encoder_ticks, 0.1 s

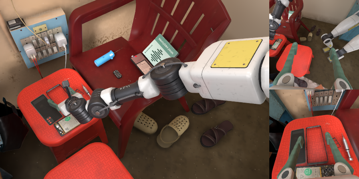R joints 85 16 -78 37 0 -47 -79, 829 -378 482, 63 -43 -64, -56 -83 0, 85. L joints 132 47 -120 126 -25 19 -136, 394 79 774, -29 -73 -62, -87 48 -15, 124. Torso joints 253. Camera 440 98 1497, 7 -51 -85, -96 -26 7
3017,2230,1158,2474,2047,1508,1149,85,3554,2586,682,3481,1766,2259,504,124,253

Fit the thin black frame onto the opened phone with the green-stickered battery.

3016,2201,1151,2411,2055,1545,1150,85,3554,2587,681,3480,1767,2260,503,124,253
